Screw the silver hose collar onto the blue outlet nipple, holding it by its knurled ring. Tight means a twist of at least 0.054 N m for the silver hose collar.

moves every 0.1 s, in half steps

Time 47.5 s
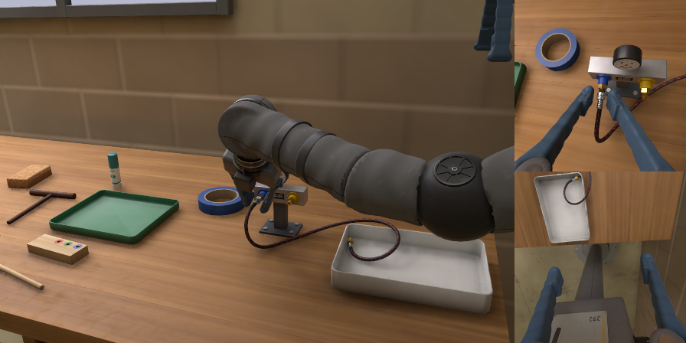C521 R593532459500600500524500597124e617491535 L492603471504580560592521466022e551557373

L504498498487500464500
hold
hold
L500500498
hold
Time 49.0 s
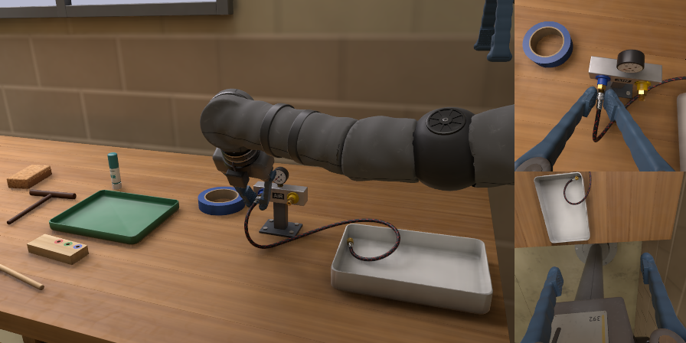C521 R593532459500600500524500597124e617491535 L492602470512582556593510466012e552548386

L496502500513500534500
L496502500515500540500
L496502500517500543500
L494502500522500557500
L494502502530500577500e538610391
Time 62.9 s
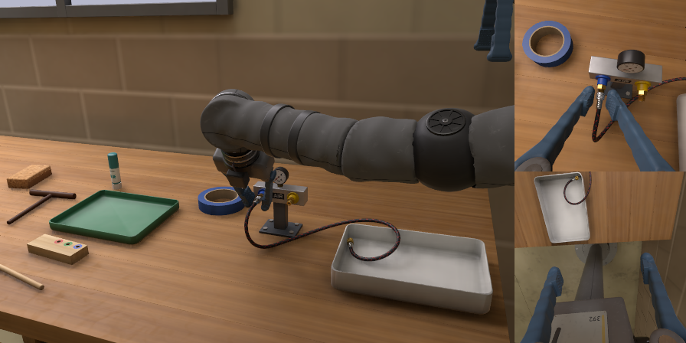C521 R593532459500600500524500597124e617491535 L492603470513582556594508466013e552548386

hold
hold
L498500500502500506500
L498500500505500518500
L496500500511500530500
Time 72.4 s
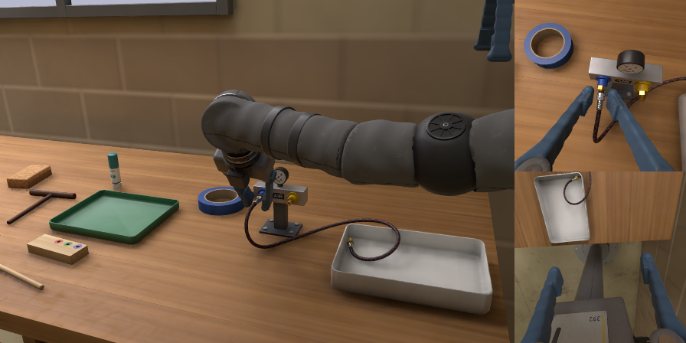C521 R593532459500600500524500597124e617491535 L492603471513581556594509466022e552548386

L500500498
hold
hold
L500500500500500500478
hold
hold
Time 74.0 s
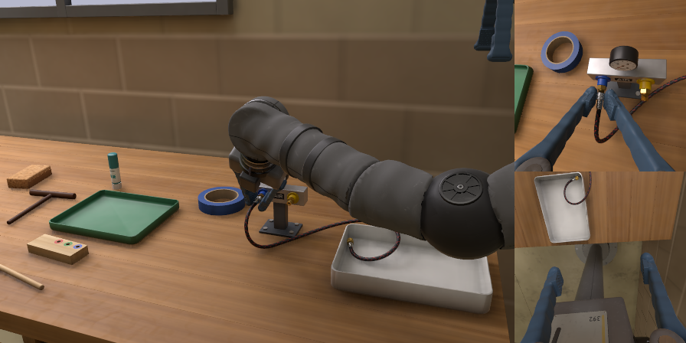C521 R593532459500600500524500597124e617491535 L492603471492577563588535468012e551561369

L492500502531500583500
L492498502537500599500e565632396
L492496504541502607500e585642417
L494496504541502609500e602642447
L496494504539502607500e611634478
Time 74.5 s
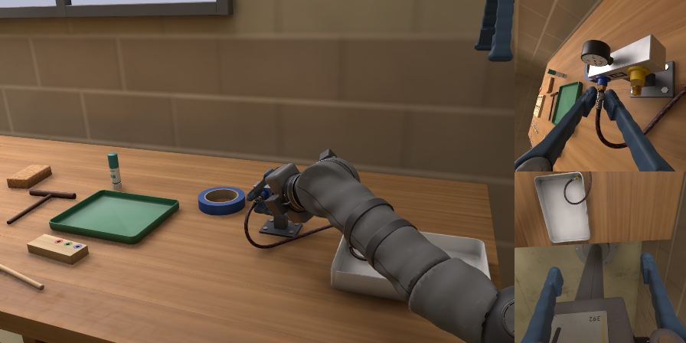C521 R594532459500600500524500597124e617491535 L491602471451537579544589485012e564586350

L498496502527502581500e586596499
L498498502514502548500
hold
hold
hold
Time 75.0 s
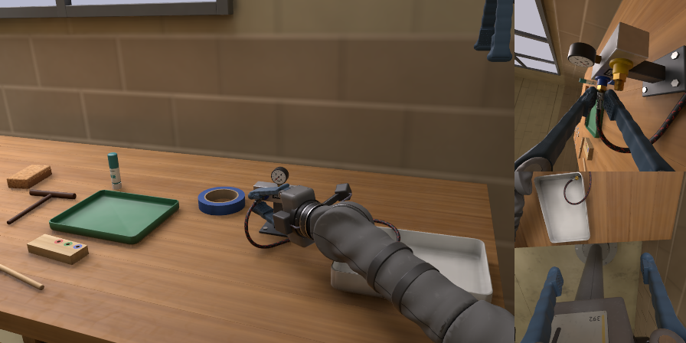C521 R593532459500600500524500597124e617491535 L491601471444515582517598494012e575598350

hold
L500500502500500502510
hold
hold
L500500500498500500500
L500500500498500496500
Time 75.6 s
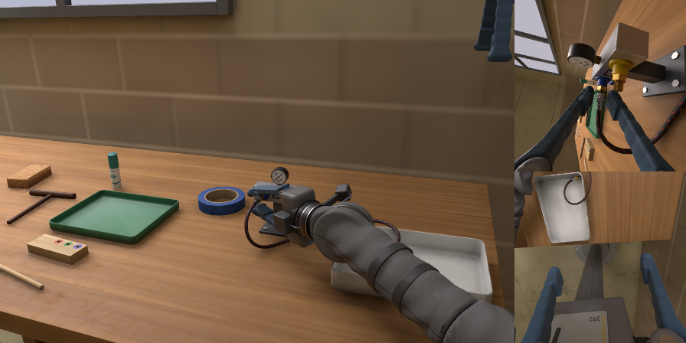C521 R593532459500600500524500597124e617491535 L491601471444514582517598494022e575598350

L498502500487500468500
L498504500476500435500
L500504500465500409500
L504508496459500395500
L506506494458500389500
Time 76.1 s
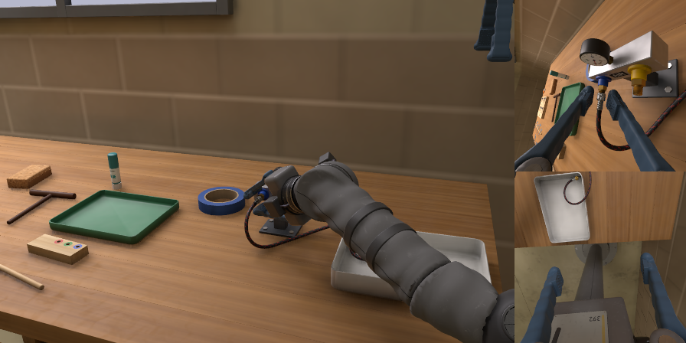C521 R593532459500600500524500597124e617491535 L490603472456547577554582481022e563584352

L510502494458500389500
L510496494463500405500
L512492496470502425500
L508494496478502441500
L506496498482500449500
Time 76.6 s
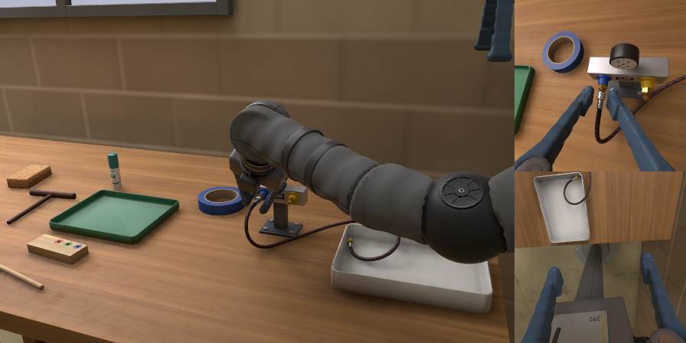C521 R593532459500600500524500597124e617491535 L492603471497578562590530467022e551560370

L504498500483500455500
L504498500487500468500
hold
hold
L500500498
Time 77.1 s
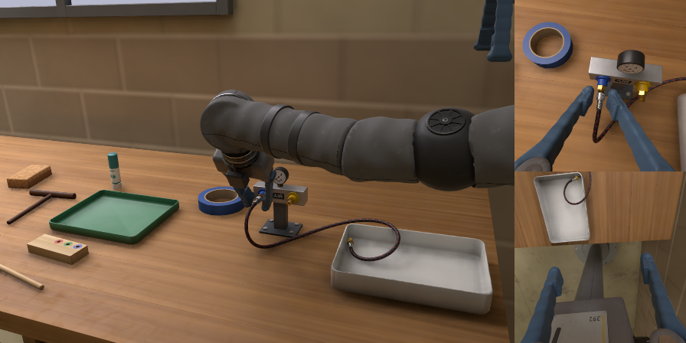C521 R593532459500600500524500597124e617491535 L492603471514581556594508466022e552548386

hold
hold
L500500498500500500478
hold
hold
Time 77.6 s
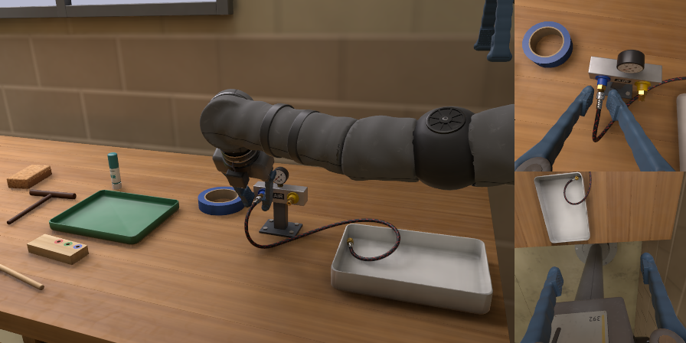C521 R593532459500600500524500597124e617491535 L492603470514582556594508466021e552548386

hold
hold
L500500500
L498502500502500506500
L498502502505500518500
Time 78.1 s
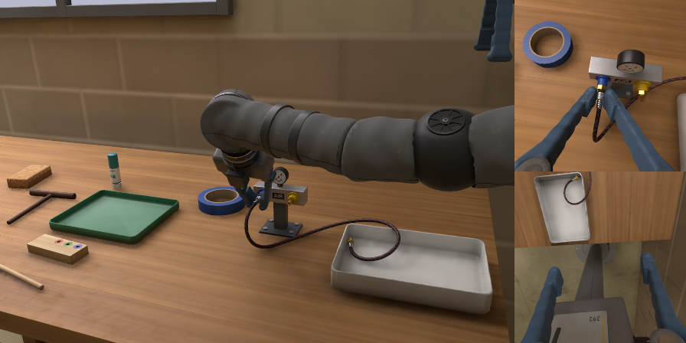C521 R593532459500600500524500597124e617491535 L492603471513582556593509466012e552548386

L496502502511500530500e493568410
L496500502515500538500
L496500502517500543500
L496502502520500551500
L494502502526500571500
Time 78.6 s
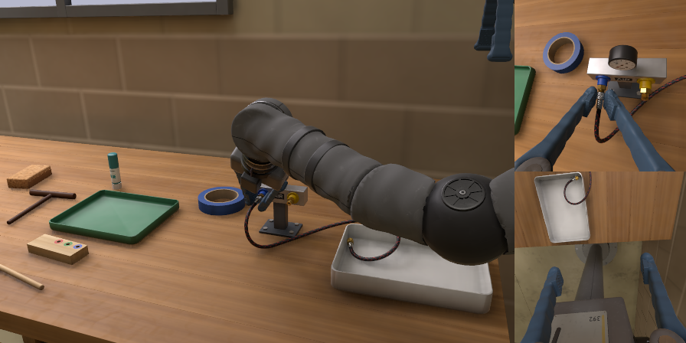C521 R593532459500600500524500597124e617491535 L492602471490576564587538468012e552562368

L492500504533500591500e551622392
L492498504539502603500e573638402
L494496504541502609500
L494494506540502611500
L496494504535502599500e604622487
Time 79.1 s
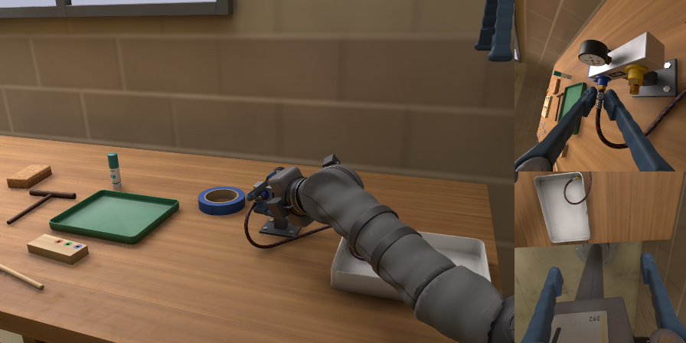C521 R593532459500600500524500597124e617491535 L491602471449533579539591487012e566588350

L498496504524502569500
hold
L500498502
hold
hold
hold
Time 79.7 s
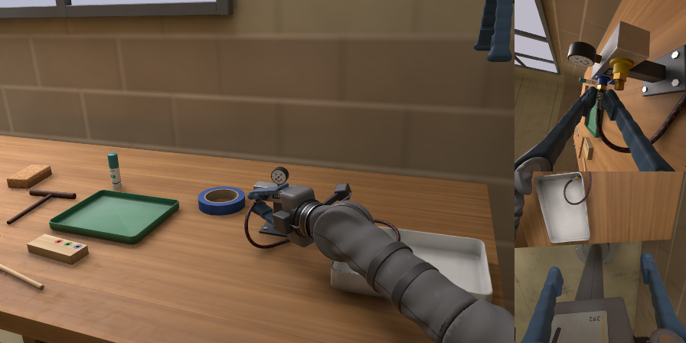C521 R593532459500600500524500597124e617491535 L491601471444515581517598494012e575598350

L502500502500500502510
hold
hold
hold
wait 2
L498502500494500488500
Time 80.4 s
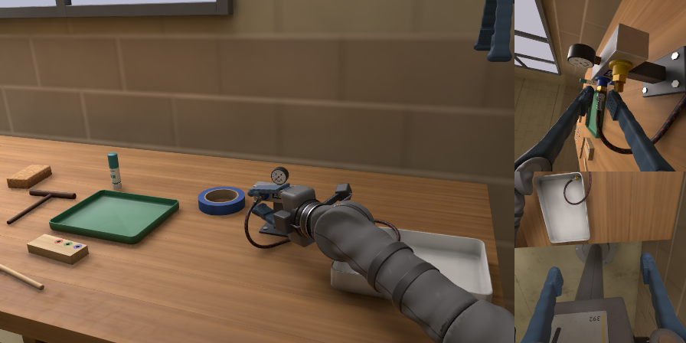C521 R593532459500600500524500597124e617491535 L491601471444515581517598494022e576598350

L498504500483500455500
L498504500472500423500
L500504498463500401500
L504506494457500391500
L508504492456500389500
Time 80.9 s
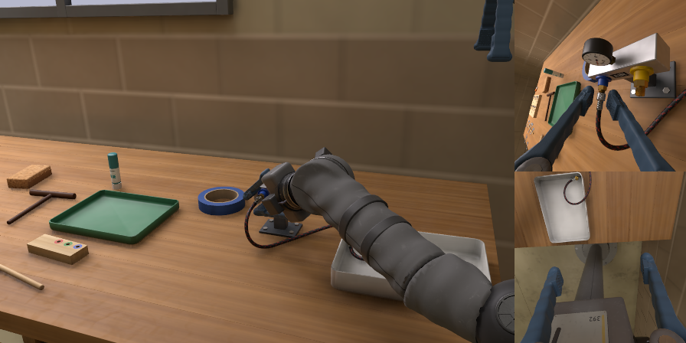C521 R593532459500600500524500597124e617491535 L490603472459551576559578479022e562582353

L512500494459502395500
L512494496467502413500
L510492498474502431500
L508494498480500445500
L504498498481500453500
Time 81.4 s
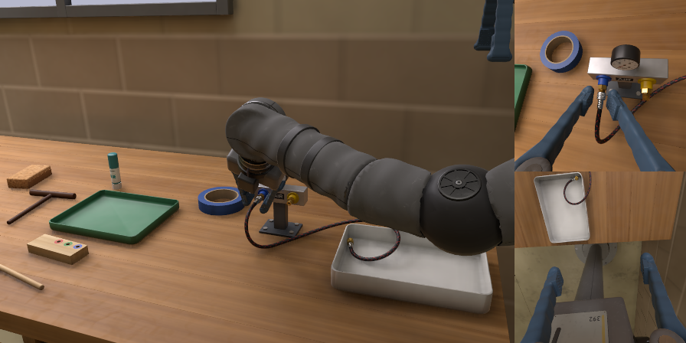C521 R593532459500600500524500597124e617491535 L492603471499579561590527467022e551558372

L504498498485500460500
L504498498489500474500
L502498498
hold
L500500500498500498500
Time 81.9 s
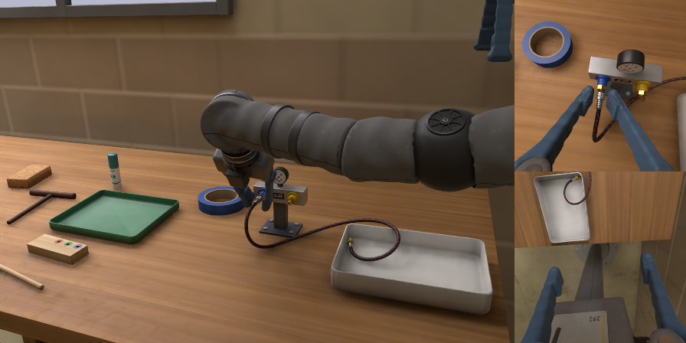C521 R593532459500600500524500597124e617491535 L492603471513582556594508466022e552548386

L500500500
hold
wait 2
L500500500500500500478
hold
hold
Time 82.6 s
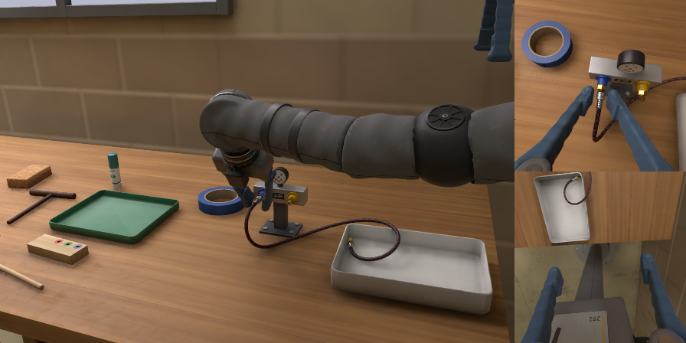C521 R593532459500600500524500597124e617491535 L492603471514582556594507466022e552547387

hold
hold
hold
L498500500502500504500
L498502500505500516500
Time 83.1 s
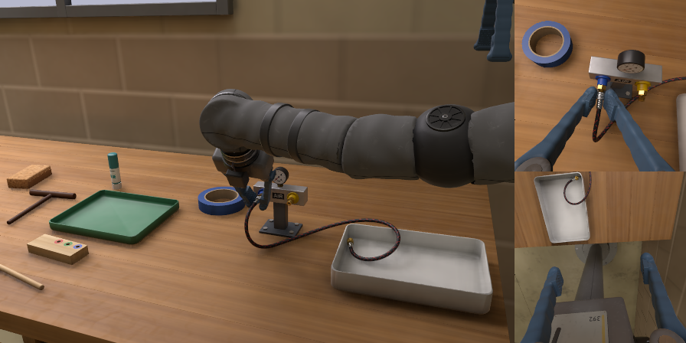C521 R593532459500600500524500597124e617491535 L492603471513582556594508466012e552547387

L496502502511500530500
L496500502515500540500e495580392
L496500502517500545500
L496500502519500547500
L494500502524502563500
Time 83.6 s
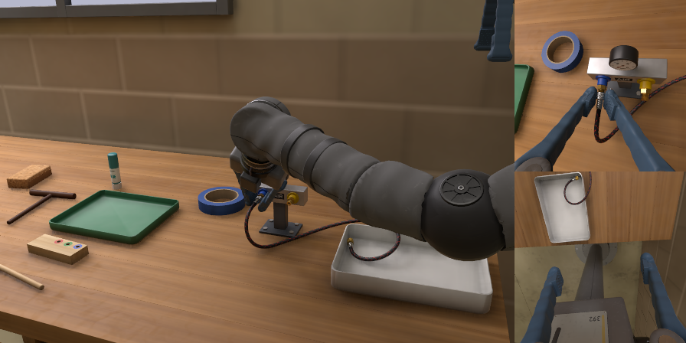C521 R593532459500600500524500597124e617491535 L492603471491577563588536468012e551561368

L494500504533502585500e545616393
L492496504539502603500e569638394
L494494504542502611500e591648417
L498492502533502589500
hold
